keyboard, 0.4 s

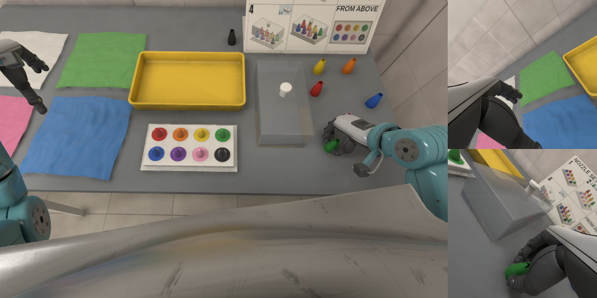R 288 520 247, 0 100 1, -28 -1 96, 22, tips 15 26 124, 21 62 126, 4 64 125. L -389 364 309, 0 100 0, 33 0 -94, 96, tips 15 12 123, 21 -106 124, 4 -106 125. Base. Head -9 66. Camera 546, 0 91 41, 100 0 0

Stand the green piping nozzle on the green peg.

R> x16 thumb 0 5 -2 index 0 -4 -1 middle 0 0 -1
